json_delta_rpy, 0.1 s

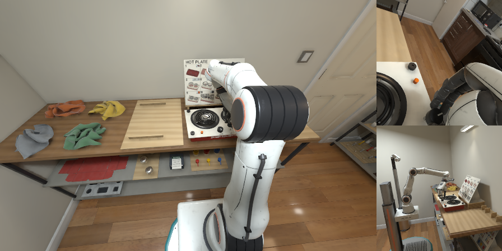R 513 -137 130, 0 0 -100, -72 -69 0, 25, tips 21 42 176, 34 89 179, 9 89 178, -14 61 80, -31 59 72. Base. Head -5 45. Camera 22 149 621, 70 -6 -71, -9 -100 0

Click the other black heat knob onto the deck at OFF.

{"arm": {"position": {"x": 0.7, "y": -1.9, "z": -5.7}, "grip": 0.07}}
